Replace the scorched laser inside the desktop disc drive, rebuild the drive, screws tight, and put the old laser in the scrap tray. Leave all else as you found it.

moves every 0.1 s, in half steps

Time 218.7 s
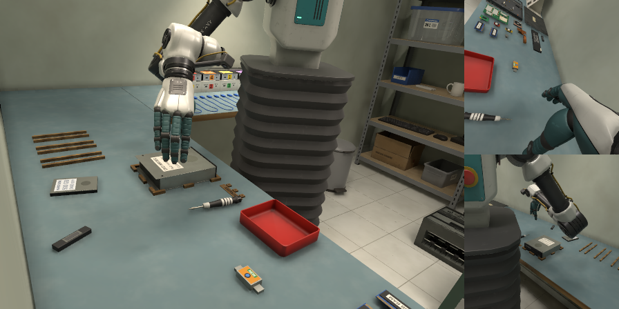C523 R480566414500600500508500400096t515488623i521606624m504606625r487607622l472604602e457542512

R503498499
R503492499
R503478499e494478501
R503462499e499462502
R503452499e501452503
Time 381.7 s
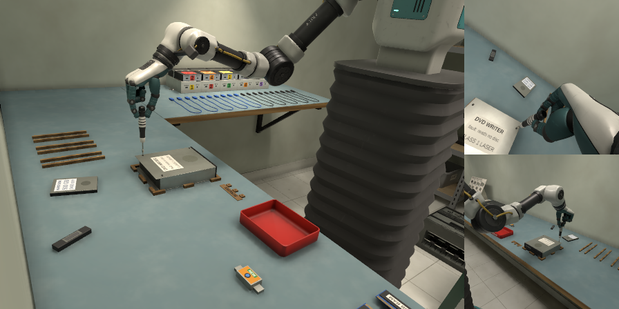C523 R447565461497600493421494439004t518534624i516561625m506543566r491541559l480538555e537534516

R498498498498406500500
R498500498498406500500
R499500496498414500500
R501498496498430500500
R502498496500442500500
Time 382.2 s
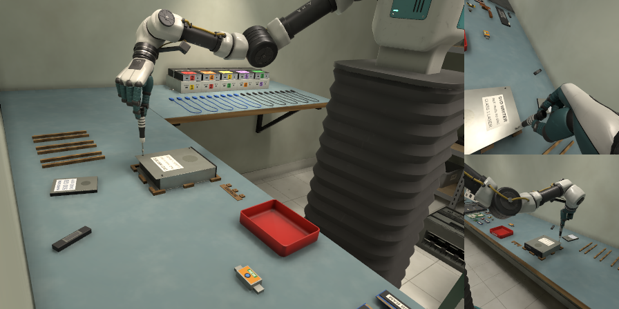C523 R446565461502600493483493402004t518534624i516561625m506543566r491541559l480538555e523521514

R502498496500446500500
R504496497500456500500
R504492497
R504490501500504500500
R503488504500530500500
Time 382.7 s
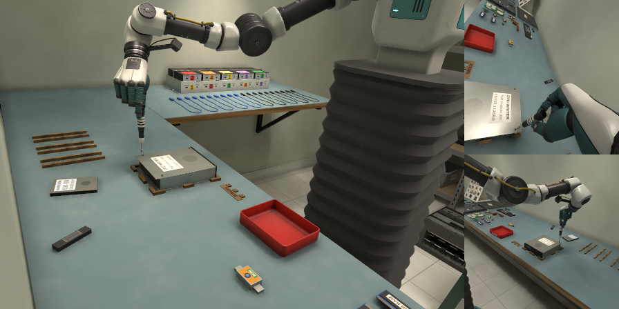C523 R446565460504600493502493400004t518534624i516561626m506543566r491541559l480538555e517513506

R505488507500546500500
R508490503500554500500
R506492501500562500500
R506494501500576500500
R506494501500586500500
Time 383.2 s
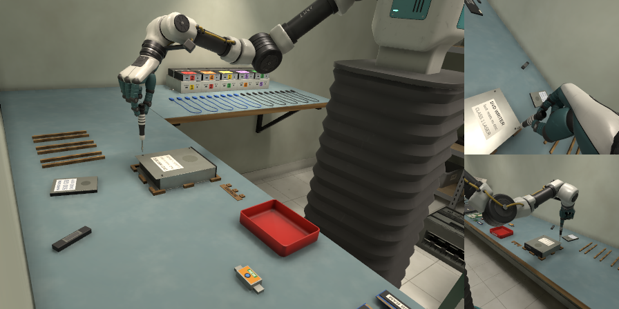C523 R447563461500600493447494415004t518534624i516561626m506543566r491541559l480538555e528526519

R508496499498592500500
R508496499498594502500
R508496501500596502500
R508496499502600500500
R506496497502602498500
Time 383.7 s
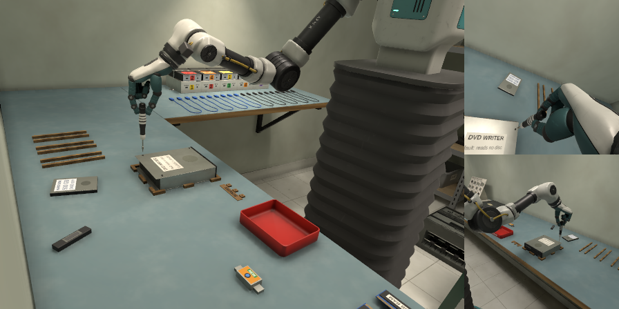C523 R448563462494600494401493486004t518534624i516561626m506543566r491541559l480538555e541537510

R506496497502608498500
R506496497502612500500
R507496495502616500500
R507496493502610500500
R507494495502592498500
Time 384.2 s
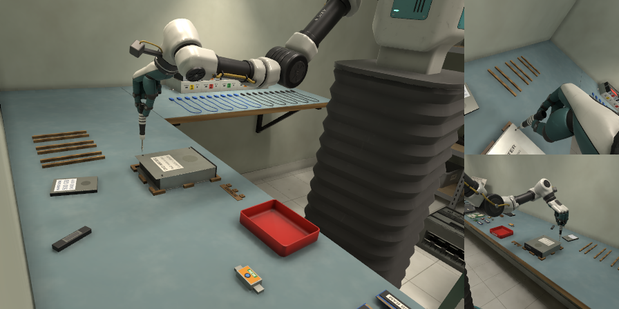C523 R449563461492600502434493575004t518534624i516561626m506543566r491541559l480538555e540530483

R505494495502580498500
R504494497500566500500
R504494499500540500500
hold
hold
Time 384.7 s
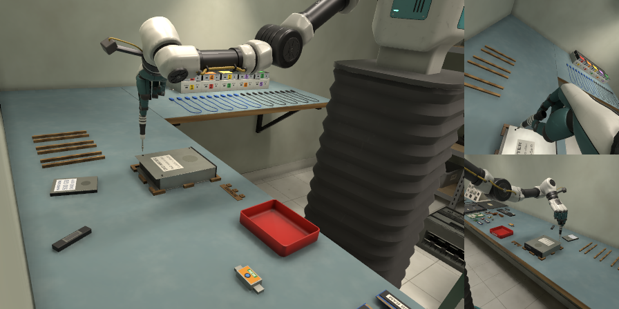C523 R449563460494600505467493594004t518534624i516561626m506543566r491541559l480538555e532516472

R504494501500500500500
R504496501
R504504499
R504512499
R504510501
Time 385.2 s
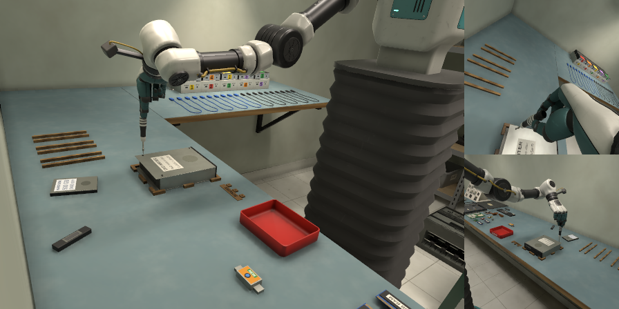C523 R449565460494600505467493594004t518534624i516561626m506543566r491541559l480538555e532516472

R502504500
hold
R504498501
hold
hold
R502498502500472500500
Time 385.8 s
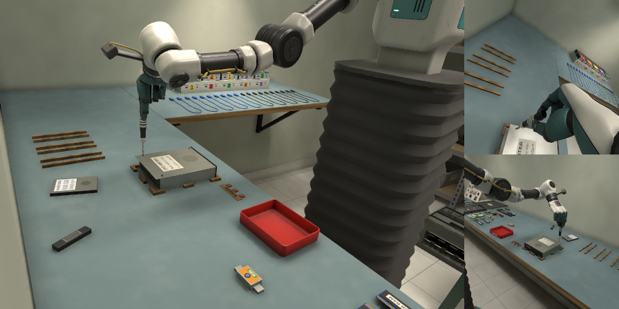C523 R449565460494600505467493594004t518534624i516561625m506543566r491541559l480538555e532516472

R502498502500444500500
R503498506500434500500
R503498506500422500500
R501500506500402500500
R499500504500390502500
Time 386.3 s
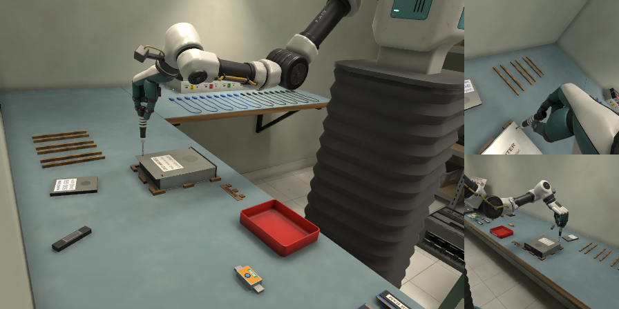C523 R449565461493600500417494555004t518534624i516561625m506543566r491541559l480538555e542533487

R498498504500384502500
R498498502500388500500
R498498500500394500500
R498498498500398502500
R498498498498400500500
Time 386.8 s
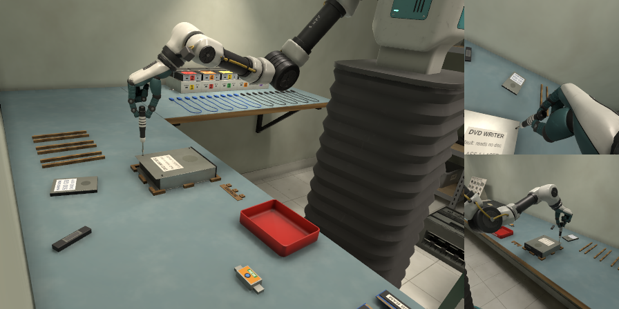C523 R448565462495600495408493461004t518534624i516561625m506543566r491541559l480538555e540537513

R498498498498402500500
R496498498498406500500
R496500498498410500500
R499498496500416498500
R501498496500430498500
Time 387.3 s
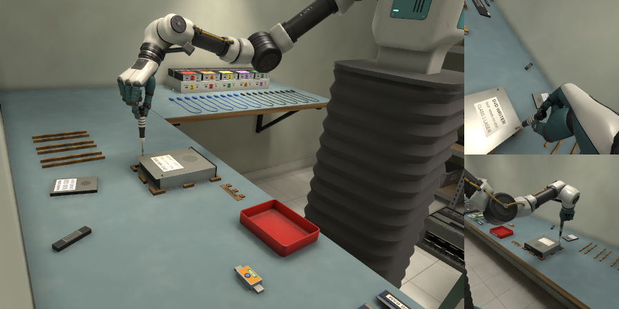C523 R447565461501600493467494406004t518534624i516561625m506543566r491541559l480538555e526524517

R501498496498440500500
R502498496498446500500
R504496497500458500500
R506492499500476500500
R504490502500502500500
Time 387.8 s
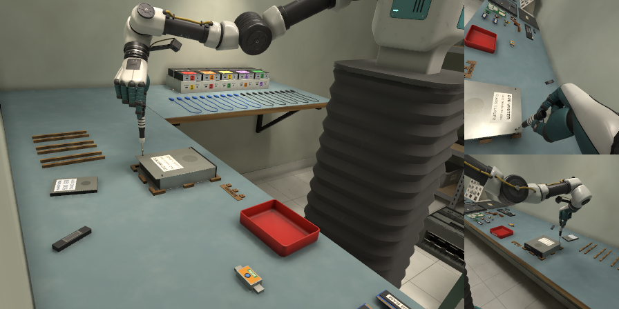C523 R447565460505600493508493401004t518534624i516561626m506543566r491541559l480538555e517511505

R503488504500530500500
R505488505500548500500
R508490503500554502500
R506492501500564502500
R506494501500576500500
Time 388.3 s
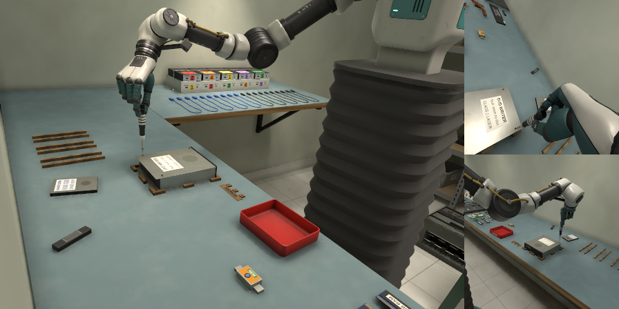C523 R447563461501600493467493406004t518534624i516561626m506543566r491541559l480538555e526524518

R506496499500584500500
R506496499500590500500
R508494501498594500500
R508494501500598502500
R508496499500598500500
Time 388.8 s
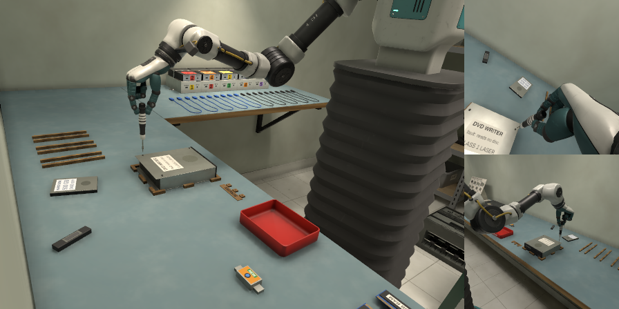C523 R448563462495600493409493460004t518534624i516561626m506543566r491541559l480538555e539536514

R506496497500602500500
R506498497502610500500
R507498495502614498500
R507496495502614498500
R507494495502610498500
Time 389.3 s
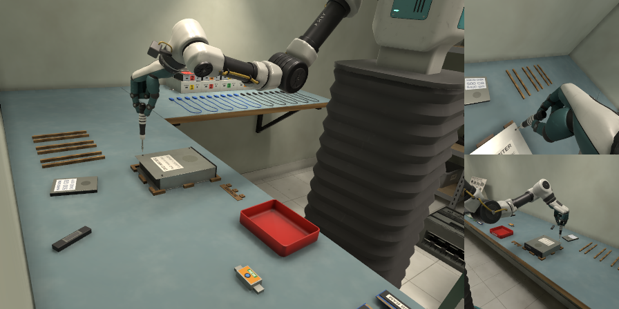C523 R449563461492600499416494554004t518534624i516561626m506543566r491541559l480538555e542534488

R507494495502592498500
R505494495502578498500
R504494497502568500500
R504494499502540500500
R506494501500514500500
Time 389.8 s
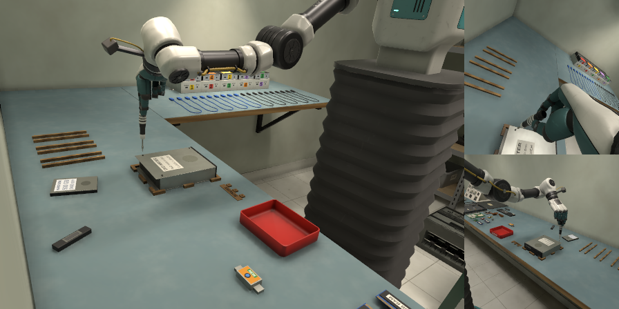C523 R449563460493600505466493594004t518534624i516561626m506543566r491541559l480538555e532516472

hold
hold
R502504500
R502512500
R502512500
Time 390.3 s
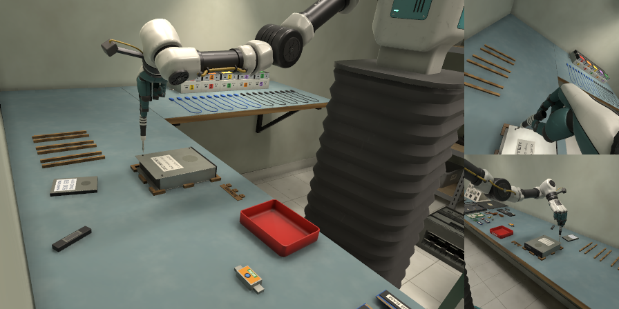C523 R449564461494600505467493594004t518534624i516561626m506543566r491541559l480538555e532516472

R502506498
hold
hold
hold
R502500502500472498500
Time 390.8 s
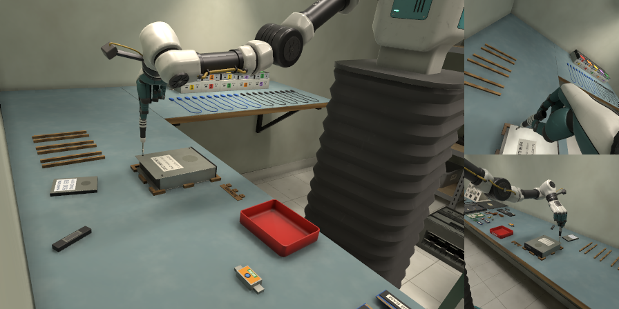C523 R449565460494600505465493593004t518534624i516561625m506543566r491541559l480538554e532515472

R501500504500444498500
R505500507500434500500
R503500506500420502500
R501500506500402500500
R499500504500390500500
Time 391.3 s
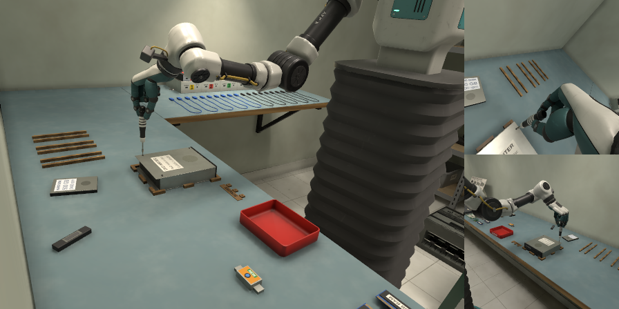C523 R449565461493600500411494546004t518534624i516561625m506543566r491541559l480538554e542533488

R498500504500386500500
R498500502500388502500
R498500502500392502500
R500500500500398500500
R500500498500400500500
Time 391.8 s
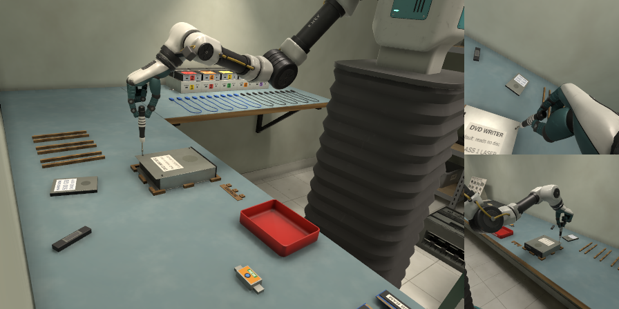C523 R447565462496600494412494453004t518534624i516561625m506543566r491541559l480538555e540536513

R498500498498404500500
R498500498498406500500
R498500498500408500500
R499500496500416500500
R501500496498430500500
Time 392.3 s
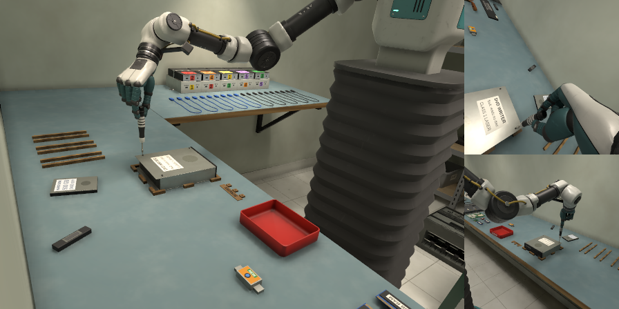C523 R446565461501600493472493404004t518534624i516561625m506543566r491541559l480538555e526524517

R502498496498440500500
R502498498500446500500
R504496499500456498500
R506492497500476498500
R504490501500502500500
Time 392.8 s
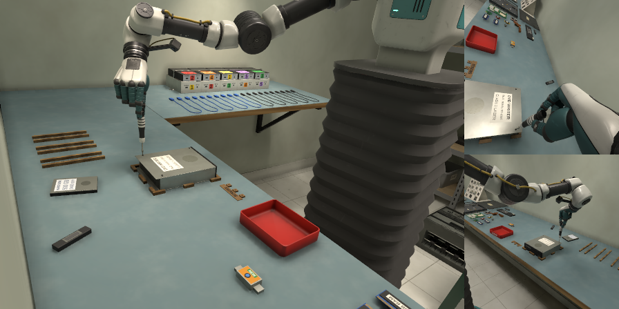C523 R446565460505600493507493401004t518534624i516561625m506543566r491541559l480538554e516511505

R503488504502530502500
R505490507502548500500
R508490503500554500500
R506492501500562502500
R506494501500576502500
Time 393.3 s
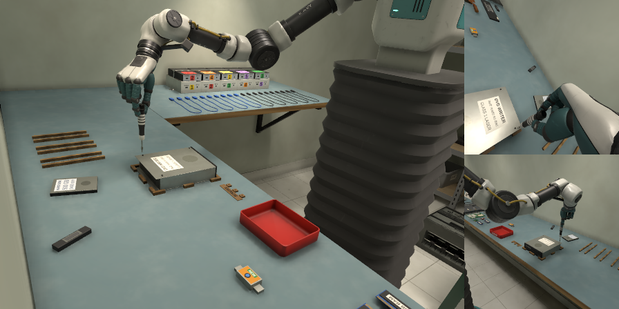C523 R447563461500600493461494408004t518534624i516561625m506543566r491541559l480538554e526524517

R508496499498586500500
R508494501498592500500
R508494501498594500500
R506496499500596500500
R506496499502598500500
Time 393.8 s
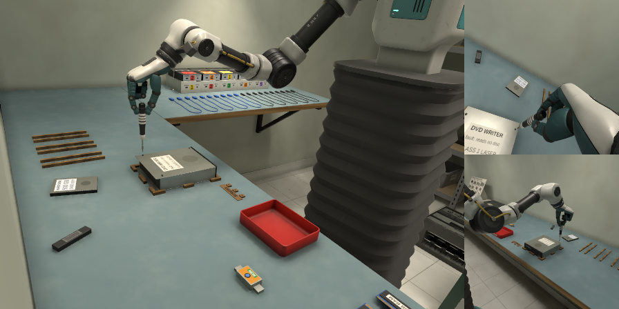C523 R448563462495600493406493468004t518534624i516561625m506543566r491541559l480538554e539536514

R506496497502602500500
R506496497502610500500
R509498495502614498500
R507496495502614498500
R507494495502610500500
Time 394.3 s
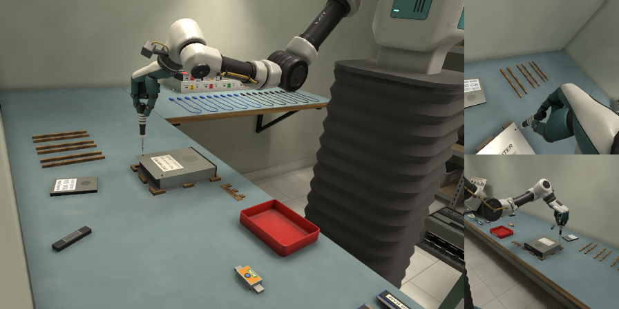C523 R449563461492600500422494562004t518534624i516561625m506543566r491541559l480538554e542533488

R505494495502594500500
R505494495502578498500
R504494497500566498500
R506494499500540500500
R506494501500514500500
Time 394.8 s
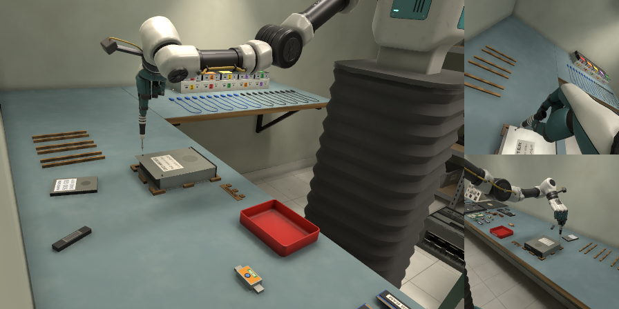C523 R449563460494600505467493594004t518534624i516561625m506543566r491541559l480538554e532516473

hold
hold
R502504500
R502512498
R502512498
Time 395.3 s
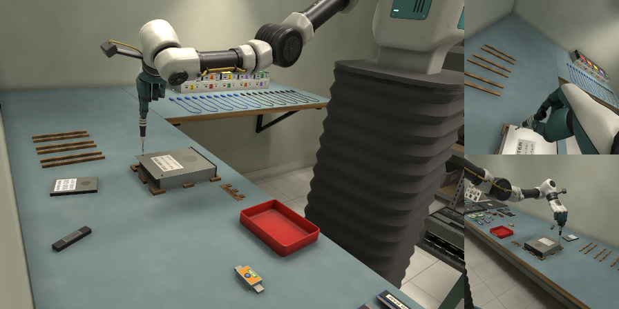C523 R449565460494600505467494594004t518534624i516561625m506543566r491541559l480538554e532515472

R504506499
R504500501
hold
hold
R502500502500472500500
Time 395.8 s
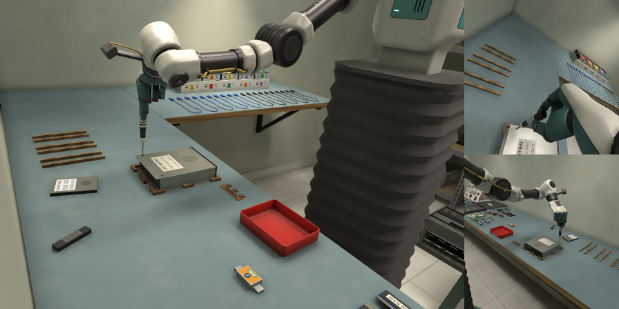C523 R449565460494600504465494593004t518534624i516561625m506543566r491541559l480538554e532515472

R502500502500446500500
R503500506500434500500
R503500506500420500500
R501500506500400500500
R499500504500388500500
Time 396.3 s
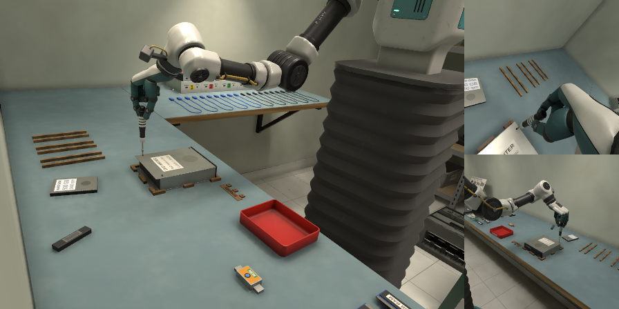C523 R448565461493600499411494546004t518534624i516561625m506543566r491541559l480538554e542533487

R498500504500384502500
R498500502500386502500
R500500502500392502500
R500500500500398500500
R498500498500400500500
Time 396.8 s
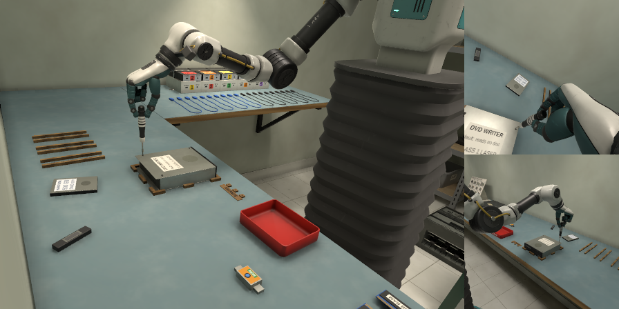C523 R447565462496600494412494453004t518534624i516561625m506543566r491541559l480538554e540536513

R499500496498404500500
R499500496498404500500
R498500498500408500500
R500500498500414500500
R502500496498430500500
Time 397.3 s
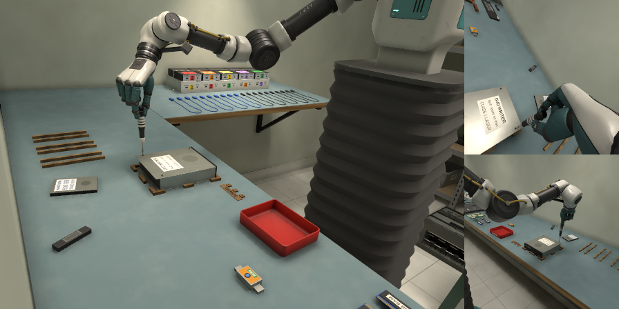C523 R446565461502600493473494404004t518534624i516561625m506543566r491541559l480538554e525524516

R502500496498444500500
R502500496500448500500
R504498497500456500500
R506492497500474500500
R504490501500500500500
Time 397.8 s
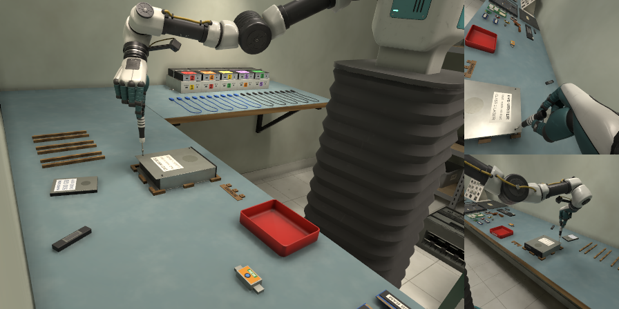C523 R446565460504600493507493401004t518534624i516561626m506543566r491541559l480538554e517511505

R503490504500526500500
R505490507500544500500
R508490503500552500500
R506492501500558500500
R506494501500572500500
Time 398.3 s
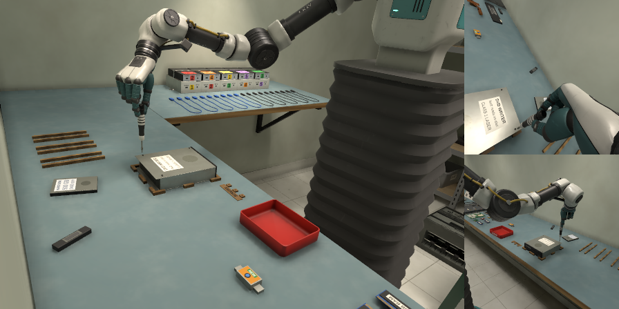C523 R446564461501600493464494407004t518534624i516561626m506543566r491541559l480538554e525523516

R506494501500584500500
R508494501500590500500
R508494501500594500500
R508496501500596502500
R508498499500598502500
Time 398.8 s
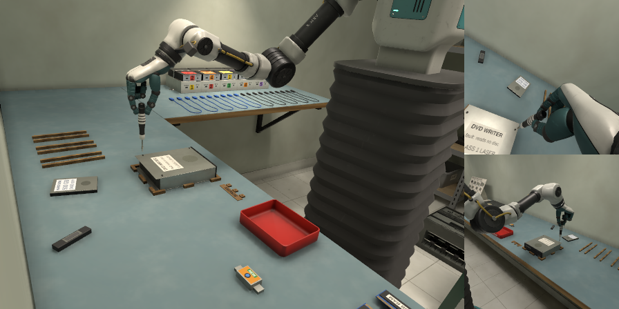C523 R447563462495600493407493464004t518534624i516561626m506543566r491541559l480538554e539535515

R508496499500602500500
R506496497502608498500
R507498495502612498500
R507496493502614500500
R507494495502612500500
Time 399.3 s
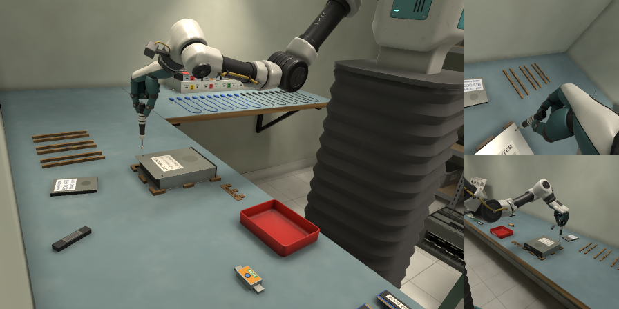C523 R448563461491600500419493558004t518534624i516561626m506543566r491541559l480538554e542534489

R507494495502598498500
R505496495502582498500
R504494497502570498500
R506492499500544500500
R506494501500518500500
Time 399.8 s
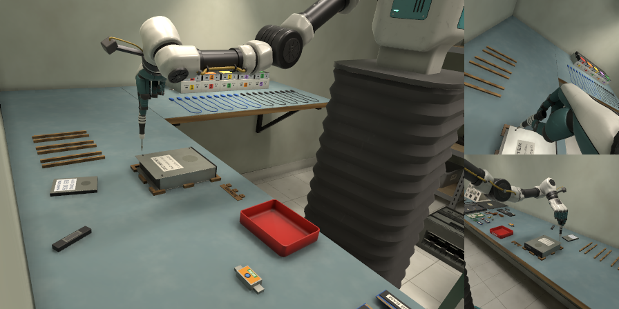C523 R449563460493600505466493594004t518534624i516561626m506543566r491541559l480538554e532516473

hold
hold
R502502498
R502510498
R502510498
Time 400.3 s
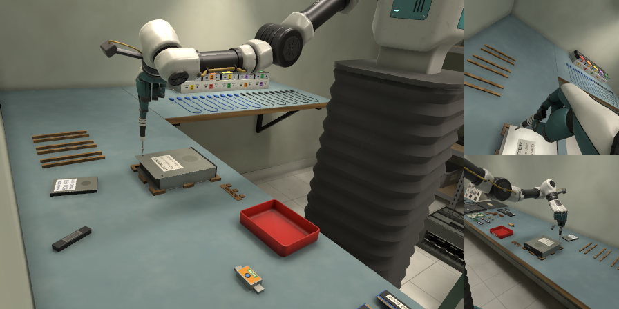C523 R449564460494600505467493594004t518534624i516561626m506543566r491541559l480538554e532515472

R502506500
hold
R504500501
hold
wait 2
R504498501500472500500
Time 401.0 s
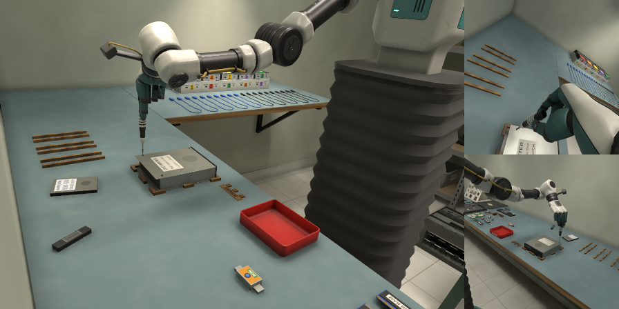C523 R449565460494600505467493594004t518534624i516561625m506543566r491541559l480538554e532515472

R504498502500446500500
R503498506500436500500
R501498506500424500500
R501498506500404500500
R499498504500390500500
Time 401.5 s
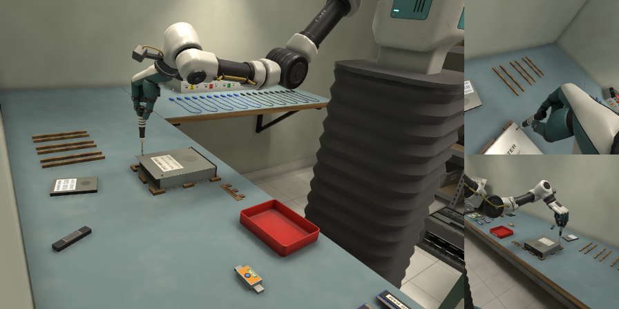C523 R448565461493600500417494556004t518534624i516561625m506543566r491541559l480538554e542533487

R498498504502386502500
R498498502500386502500
R498498500500392500500
R498494500500398502500
R498492498498400502500
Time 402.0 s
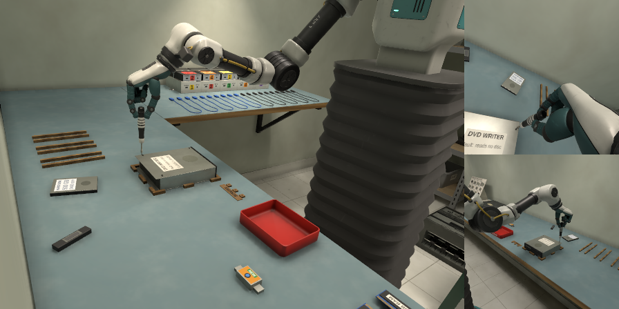C523 R447565461495600495408494462004t518534624i516561626m506543566r491541559l480538554e540536512

R498494498498402500500
R499492496498406500500
R499494496498408500500
R499494496498414500500
R499492496498428500500
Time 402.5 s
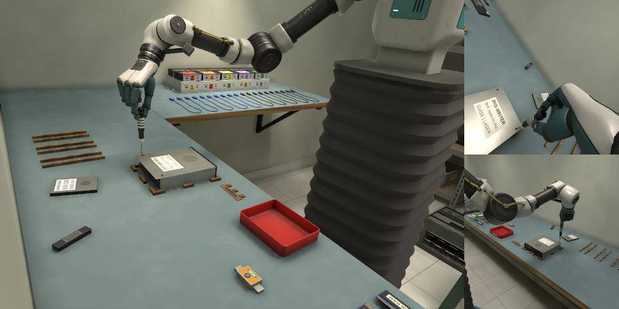C523 R446566461501600493466494406004t518534624i516561626m506543566r491541559l480538554e526524516

R501492496498442500500
R502494498500446500500
R504492499500456500500
R506490497500476500500
R504488501500500502500
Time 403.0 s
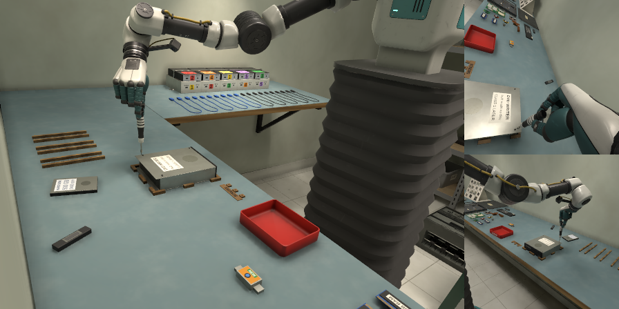C523 R446565460505600493507493401004t518534624i516561626m506543566r491541559l480538554e516511504

R505490505502526502500
R505492507502544500500
R505492505500552500500
R506492501498558500500
R506494501500572500500
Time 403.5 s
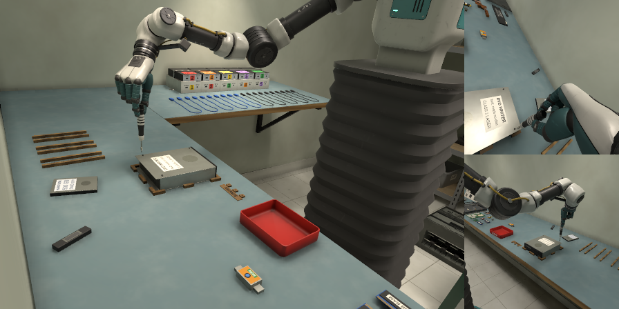C523 R446563461502600493470493405004t518534624i516561626m506543566r491541559l480538554e525523516

R506494501500584500500
R508494501498592502500
R508496501500594502500
R508496501500596500500
R508496499500598500500
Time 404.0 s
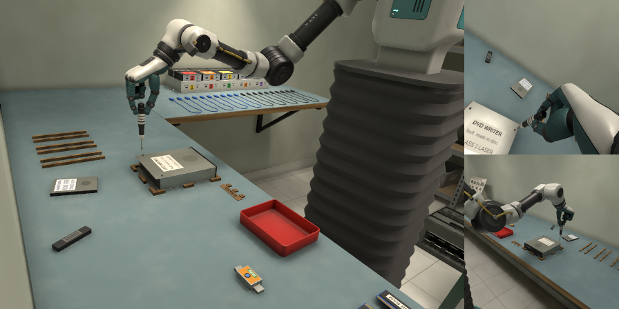C523 R447563461496600493410493456004t518534624i516561626m506543566r491541559l480538554e539535514

R508496497500602500500
R506496497502608500500
R506498497502612498500
R507496495502614498500
R507496493502610498500
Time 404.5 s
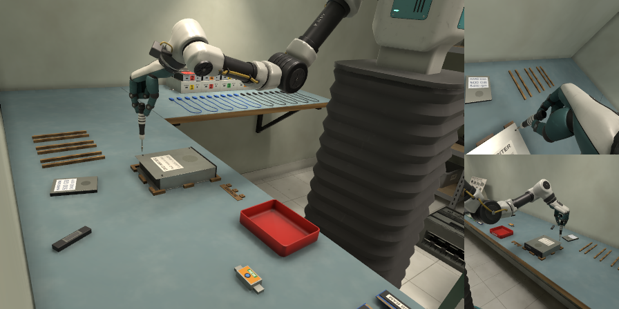C523 R448563461492600499413494550004t518534624i516561626m506543566r491541559l480538554e542534489

R507494493502596500500
R507494495502580500500
R504494497502572498500
R504494499502546498500
R504494501500520500500
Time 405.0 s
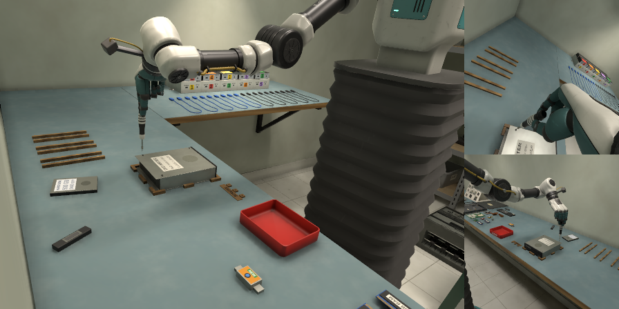C523 R448562460494600505465493593004t518534624i516561626m506543566r491541559l480538554e532515472

hold
hold
R506502501
R504510499
R504510499
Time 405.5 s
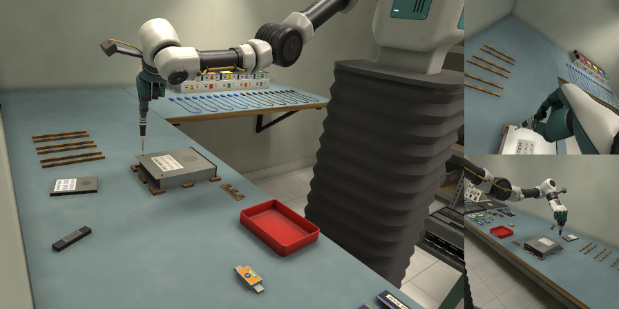C523 R449564460494600505467493594004t518534624i516561626m506543566r491541559l480538554e532515472

R504504499
R504500501
hold
hold
R502500500500474500500
R502500502500446500500
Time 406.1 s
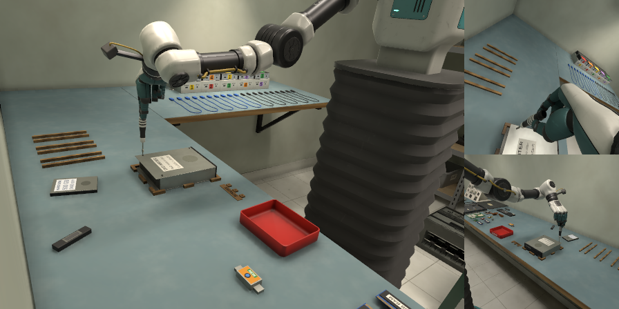C523 R449565460494600505461493592004t518534624i516561625m506543566r491541559l480538554e533518473

R503498506500436500500
R503500506500424500500
R501500506500404500500
R499500504500390502500
R498500504500386502500
